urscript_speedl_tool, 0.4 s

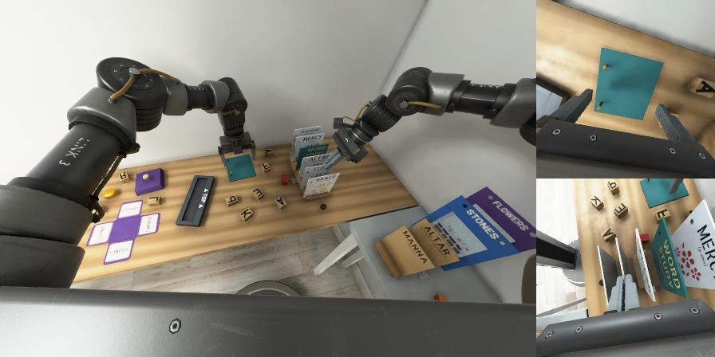R 202 457 404, -48 87 -10, -21 0 98, 2. L -120 549 511, 0 100 0, 96 0 28, 110. Base. Camera 1402, 0 80 60, 100 0 0

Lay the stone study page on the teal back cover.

speedl(in_tool([0.063, -0.001, -0.111, 0.01, 0.00, 0.00]), a=5) # right
rq_move(255) # right
speedl(in_tool([-0.009, 0.007, -0.108, -0.01, 0.04, 0.03]), a=5) # left
rq_move(0) # left
set_base([0.000, 0.000, 0.000])
